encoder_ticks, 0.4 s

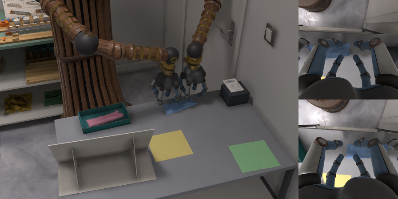R joints 1 80 -107 82 89 -74 48, 576 171 59, -11 -3 -99, 83 55 -11, 55, tips 0 -37 179, 37 0 179, 0 38 179, -37 0 179. L joints 52 90 -119 104 84 -68 -3, 608 324 60, -9 7 -99, -55 83 11, 54, tips 0 37 179, 37 0 179, 0 -37 179, -37 0 179. Torso joints 349. Base. Camera 1887 -675 1296, -68 39 -62, 50 86 -1
2055,2962,826,2977,3058,1206,2599,55,0,-37,179,37,0,179,0,38,179,-37,0,179,2640,3071,691,3234,3000,1275,2018,54,0,37,179,37,0,179,0,-37,179,-37,0,179,349,0,0,2048

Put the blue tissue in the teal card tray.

2041,2930,819,2934,3041,1219,2573,55,0,-37,179,37,0,179,-1,38,179,-37,0,179,2633,3036,674,3203,2975,1287,2016,55,0,38,179,38,1,179,0,-37,179,-37,0,179,349,0,0,2048
